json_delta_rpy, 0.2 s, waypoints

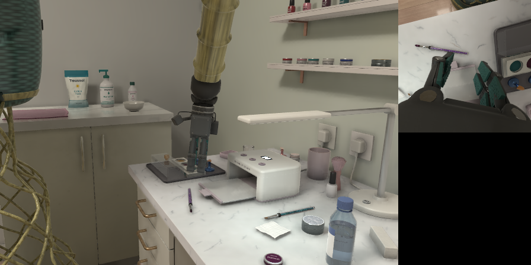R 570 -274 91, -8 4 -100, 53 85 -1, 56. Camera 126 -1118 394, 46 86 -22, 88 -47 1

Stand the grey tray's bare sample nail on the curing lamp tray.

{"arm": {"position": {"x": 10.1, "y": 24.6, "z": -0.8}, "rotation": {"roll": -0.3, "pitch": -0.6, "yaw": -16.5}}}
